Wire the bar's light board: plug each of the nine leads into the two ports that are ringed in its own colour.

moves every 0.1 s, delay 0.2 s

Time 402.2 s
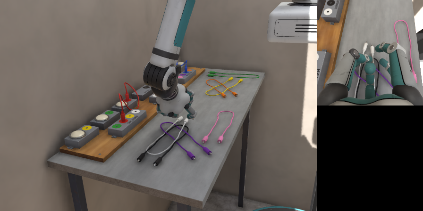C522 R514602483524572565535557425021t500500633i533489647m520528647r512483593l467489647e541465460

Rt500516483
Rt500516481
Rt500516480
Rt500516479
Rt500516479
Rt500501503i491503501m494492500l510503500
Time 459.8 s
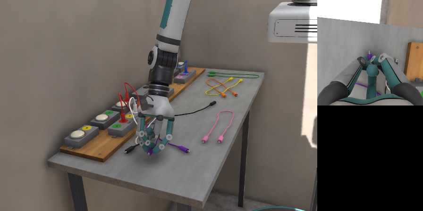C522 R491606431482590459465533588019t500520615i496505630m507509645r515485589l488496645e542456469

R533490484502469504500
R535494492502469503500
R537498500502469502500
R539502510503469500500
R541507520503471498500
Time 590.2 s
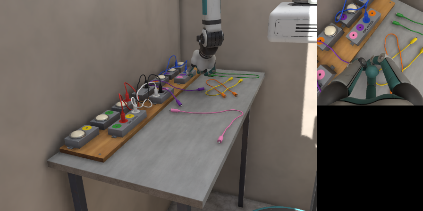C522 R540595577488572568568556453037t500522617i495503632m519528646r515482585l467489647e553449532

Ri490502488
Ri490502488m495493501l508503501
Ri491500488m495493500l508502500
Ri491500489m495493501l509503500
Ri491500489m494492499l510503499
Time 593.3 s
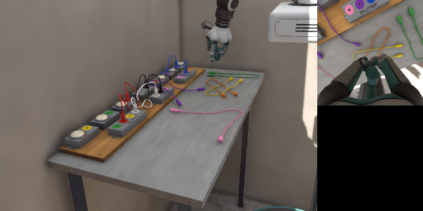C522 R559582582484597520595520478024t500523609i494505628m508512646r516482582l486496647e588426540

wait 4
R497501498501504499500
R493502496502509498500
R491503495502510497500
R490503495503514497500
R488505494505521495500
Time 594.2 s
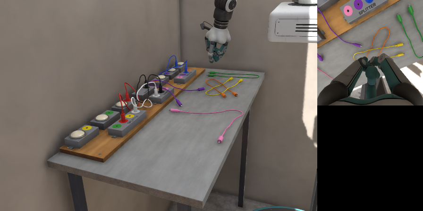C522 R557582582487597522594519472024t500523609i493505628m508512646r516482582l486496647e586426539

R485506493508528494500
R483507492509531494500
R483507492510532495500
R484507492511531496500
R485507493512531497500
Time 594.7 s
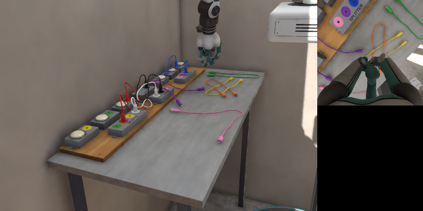C522 R550585579507594533577516438024t500523610i493505628m508512646r516482582l486496647e573431534

R485508494513532498500
R486508494513532499500
R486509494512531499500
R486509495512531500500
R486510495512532500500
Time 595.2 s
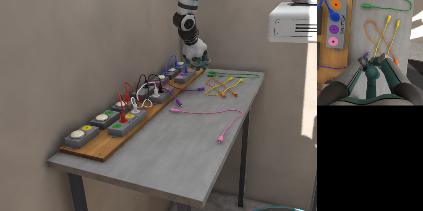C522 R542590575534585541532530410024t500523610i493505628m508512646r516482582l486496647e556443529

R486511495512531500500
R486513496511528500500
R488514496508522500500
R491517496505514500500
R494517498503507500500
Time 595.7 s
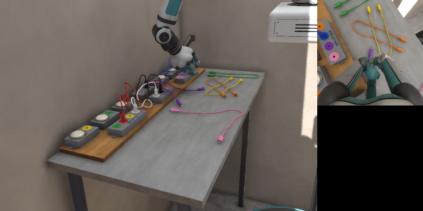C522 R535595572556576533481550415024t500523609i493505628m508512646r516482582l486496647e546459529

R497510499
hold
hold
hold
Rt500493514i502496506m505507500l492497500
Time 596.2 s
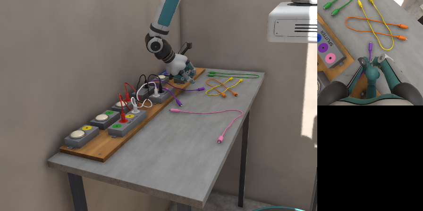C522 R532602571561574529470554422024t500523610i493505627m508512646r516482582l486496647e542468530

Rt500479527i513493512
Rt500487512i511494508m505507500l492497500
Rt500488507i510497504m505507500l492497500
Rt500487505i510498503m506508500l491497500
Rt500487506i511497504m506509501l490497500
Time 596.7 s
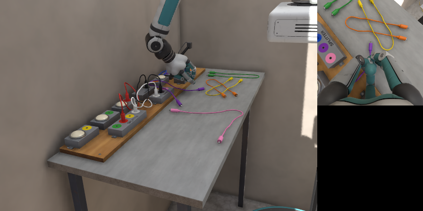C522 R532602571560574529470554421020t500510627i504498639m513518646r513483591l479493646e542468530

Rt500486506i512497504m505506501
Rt500485505i512496503
Rt500481508i512496503
Rt500475511i512496502
Rt500481509i510497501
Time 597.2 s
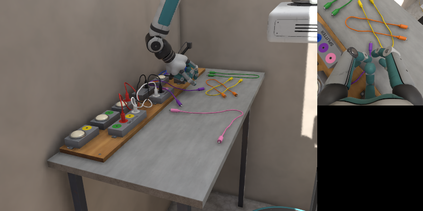C522 R532602571560574529470554421026t500491635i520494644m520527647r512483593l468490646e542468530

Ri506498501
Rt500508502
Rt500512502
Rt500521494
Rt500529482
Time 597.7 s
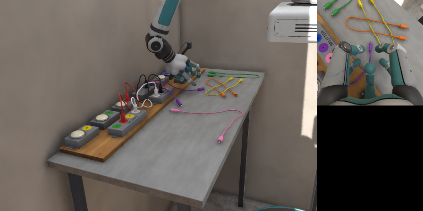C522 R532602571560574529470554421042t500469646i532489646m520527647r512483593l468490646e542468530

Rt500528480
Rt500523482
Rt500518484
Rt500516484
Rt500516483
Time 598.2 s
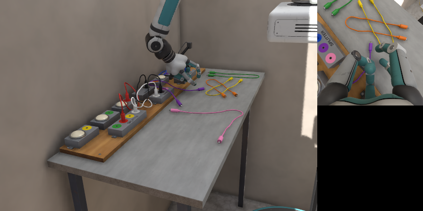C522 R532602571560574529471554421025t500507627i532489647m520527647r512483593l468490646e542468530

Rt500516482
Rt500516481
Rt500516480
Rt500516479
Rt500501502i491503501m494492500l508503501
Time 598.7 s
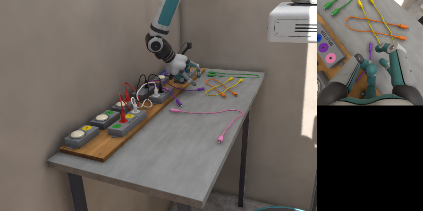C522 R532602571560574529470554421028t500513625i532489647m520527647r513486592l468490646e542468530

Rt500510483i492503501m495493501
Rt500512477i483505493m495493501l508502501
Ri483505492m494493500l509503500
Ri484505491m494492499l510503499
Ri485505490
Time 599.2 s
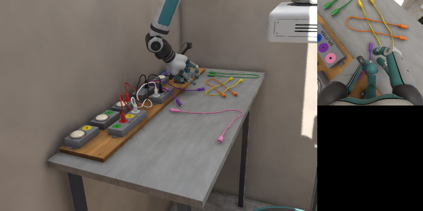C522 R532602571560574529470554421026t500518618i520494644m515521648r514486593l475492648e542468530

Ri486505489
Ri487505488
Ri488504488
Ri488504487
Ri488503487
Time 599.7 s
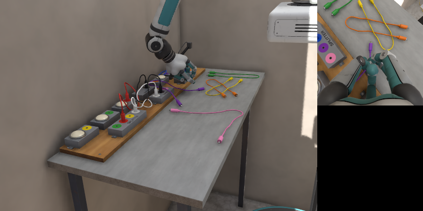C522 R532602571560574529470554421020t500518617i501500631m510514647r514486592l484495647e542468530

Ri488503487
Ri488503487
R502500501
R503501501500501500500
R505504502500502499500
R510510505501503499500
R515516507502503498500
R516519507501503498500
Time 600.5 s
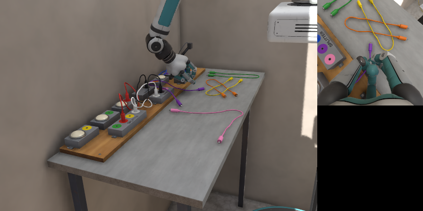C522 R532602571561574528470555422021t500519616i499501630m510513647r514486591l484495647e542469530

R512519506500503499500t500509484i488503487
R507516504i488503487
R504512501i488503487
R501507500
R501505499
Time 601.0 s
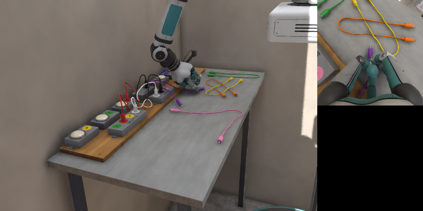C522 R539612574565572525467556424021t500519616i499502629m510513647r514486590l484495647e542478535

Rm499501500
R502502500m497504501l498503501
Rm496506501l496506501
Rm494509501l495508501
Rt500505496i490501495m489498499l506509499
Rt500506492i489502492m486489490l514509491
Ri489502490m489490490l512507492
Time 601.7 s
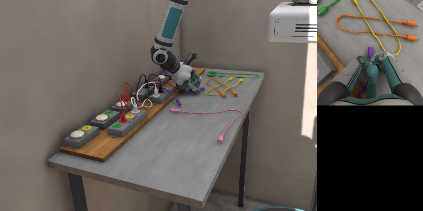C522 R538614574565572526467557424021t500519615i498502630m510512646r514486589l486494646e542479535

Ri488503488m493496495l505507495
Rt500507490m492496495l505508495
Rm494497497l503507497
Rt500506491m493497496l503508497
hold
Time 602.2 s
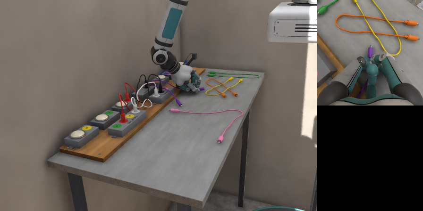C522 R539614574564572526467556424017t500519616i498503631m505508643r515486591l491496644e542480535

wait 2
R501497500
R501493500
R500481501500500501500
R499469504501501504500t500506490i488502488l506505496
R496458510503503513500t500506491l506504496
R493454515504506521500i488502488
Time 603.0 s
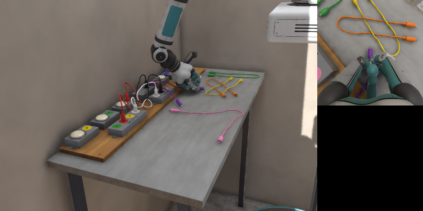C522 R538611575564572526467556424017t500519616i498503631m504510644r514486591l489499645e542476535

R492456518504508526500t500507492m493493494
R492463519504509528500i488502488m492493493
R492469519504510530500m491492493l507503495
R491473519504510530500
R491476519503510530500
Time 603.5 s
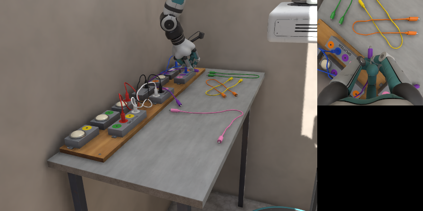C522 R534590582536589526440544433017t500519617i497503631m503510644r515485590l488500645e556448535

R491478519503511530500t500506490
R491480519502512530500
R491482519501511530500t500506491
R490484520501511530500
R489486521500511530500i488502488
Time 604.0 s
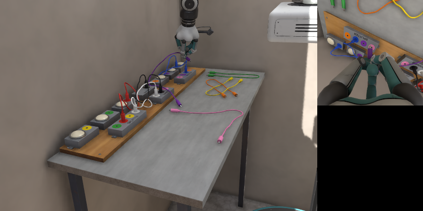C522 R527578592490595529414506450017t500520616i497503631m503509644r515486590l488499645e573432536

R488489522499510530500
R488491522498509530500
R487497524498508528500
R487504523498507524500
R489512518498504515500
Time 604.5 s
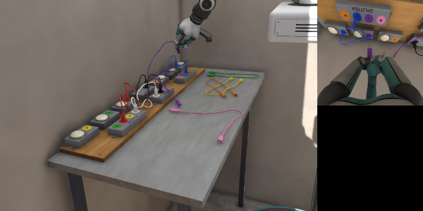C522 R520571604448578535415458468017t500520615i497503631m503509644r515486591l488499645e581432543

R492516510
R496511504500500502500
R500504500
hold
hold
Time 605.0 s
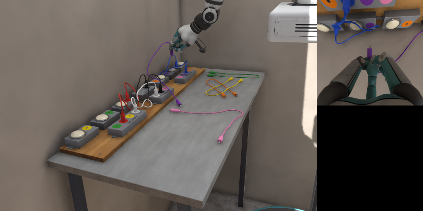C522 R514576612434565537425438474017t500519616i497503631m503509644r515485590l488499645e579442553

hold
hold
R500499499
R500499498
hold
